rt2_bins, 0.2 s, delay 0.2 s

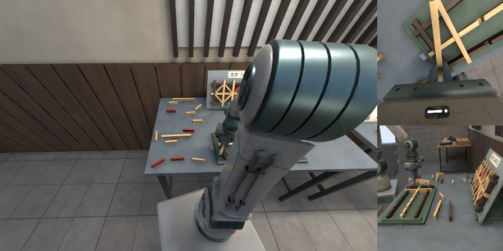R 312 -153 79, 0 0 -100, -69 -72 0, 11. Base. Camera 0 127 622, 66 -19 -73, -28 -96 0

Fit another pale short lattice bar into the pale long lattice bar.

0 119 96 127 127 128 157 255 128 128 128
